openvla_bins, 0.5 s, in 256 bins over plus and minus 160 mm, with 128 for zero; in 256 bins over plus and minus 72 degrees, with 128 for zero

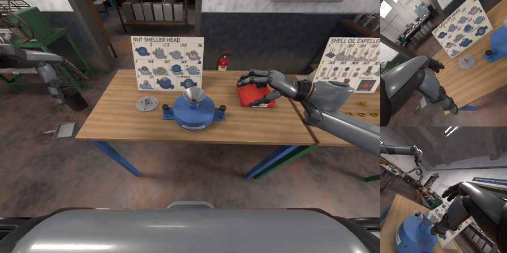R 202 -117 447, -70 15 70, -60 -65 -46, 83, tips 17 -4 124, 28 96 125, 6 97 125, -13 40 67. L -376 -122 402, 0 58 81, 0 81 -58, 96, tips 17 13 122, 29 -106 123, 6 -107 125, -13 -40 67. Base. Head 0 54. Camera 552, 0 -58 -81

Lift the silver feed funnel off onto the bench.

72 109 184 128 128 129 116 128 143 128 126 112 128 128 112 128 128 128 128 128 128 128 128 128 128 255 128 128 128 128 128 128 128 128 128 128 128 128 128 128 128 128 128
